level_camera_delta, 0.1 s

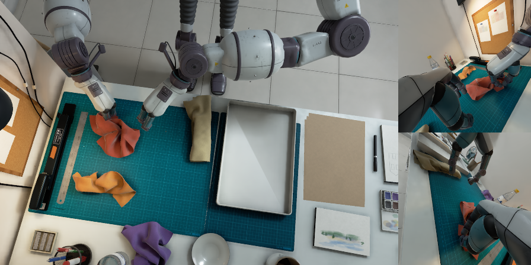R -327 1012 384, -13 98 -13, 60 -3 -80, 0, tips 22 47 151, 25 67 152, 9 54 84. L -149 934 352, -26 96 -3, 54 17 83, 56, tips 22 -20 153, 30 -96 155, 5 -97 154. Base. Camera 1038, 1 96 29, 100 -1 0

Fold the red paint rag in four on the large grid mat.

R502499498502501502500t501513496i502488495m500500496 L500500500500500500499t500499500i500500500m500500500 B500500500
